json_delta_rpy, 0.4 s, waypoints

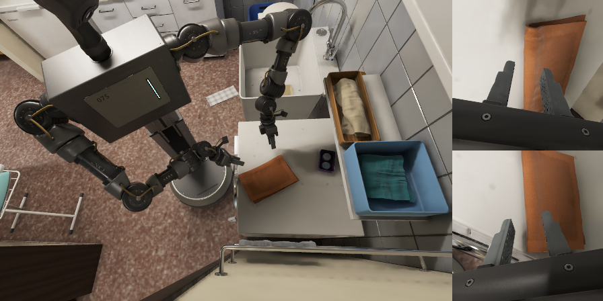R 345 249 94, 39 64 -66, 83 7 56, 36. L 348 432 92, 52 -10 -85, 82 -23 53, 33. Base. Camera 679 126 1042, -40 9 -91, 47 87 -12

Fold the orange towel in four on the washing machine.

{"right": {"position": {"x": 18.7, "y": -7.8, "z": 3.6}, "rotation": {"roll": -7.3, "pitch": -2.4, "yaw": 9.3}, "grip": 0.33}, "left": {"position": {"x": 8.3, "y": -13.6, "z": 3.6}, "rotation": {"roll": 10.9, "pitch": -0.5, "yaw": -15.1}, "grip": 0.34}}
